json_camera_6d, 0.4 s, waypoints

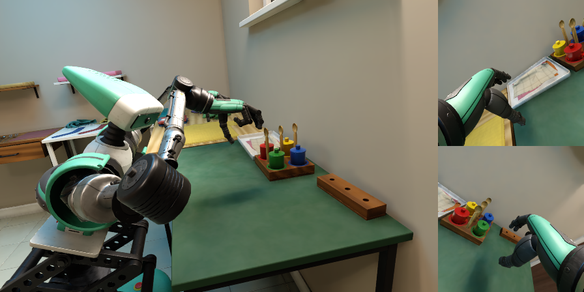R 75 -41 770, 46 82 34, 87 -49 0, 76, tips 15 2 124, 24 92 125, 6 93 125, -10 40 66, -22 39 60. L 3 -146 1168, 44 84 32, -89 45 4, 96, tips 15 11 124, 21 -105 125, 4 -105 125, -13 -105 122, -28 -102 104. Base. Camera 1189, -11 -94 -31
{"right": {"position": [0.075, -0.041, 0.770], "rotation": [-0.168, -0.297, 0.940, 0.871, -0.491, 0.000], "gripper": 0.076, "thumb": [0.015, 0.002, 0.124], "index": [0.024, 0.092, 0.125], "middle": [0.006, 0.093, 0.125], "ring": [-0.010, 0.040, 0.066], "little": [-0.022, 0.039, 0.060]}, "left": {"position": [0.003, -0.146, 1.168], "rotation": [0.110, 0.306, -0.946, -0.890, 0.453, 0.043], "gripper": 0.096, "thumb": [0.015, 0.011, 0.124], "index": [0.021, -0.105, 0.125], "middle": [0.004, -0.105, 0.125], "ring": [-0.013, -0.105, 0.122], "little": [-0.028, -0.102, 0.104]}, "base": [0.000, 0.000, 0.000]}

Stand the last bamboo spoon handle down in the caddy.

{"right": {"position": [0.071, -0.038, 0.767], "rotation": [-0.167, -0.294, 0.941, 0.870, -0.493, 0.000], "gripper": 0.096, "thumb": [0.015, -0.013, 0.123], "index": [0.024, 0.105, 0.124], "middle": [0.006, 0.106, 0.125], "ring": [-0.010, 0.040, 0.065], "little": [-0.021, 0.040, 0.059]}, "left": {"position": [0.001, -0.148, 1.168], "rotation": [0.110, 0.303, -0.946, -0.888, 0.457, 0.043], "gripper": 0.096, "thumb": [0.015, 0.012, 0.123], "index": [0.021, -0.106, 0.124], "middle": [0.004, -0.107, 0.125], "ring": [-0.013, -0.106, 0.122], "little": [-0.028, -0.105, 0.102]}, "base": [0.000, 0.000, 0.000]}
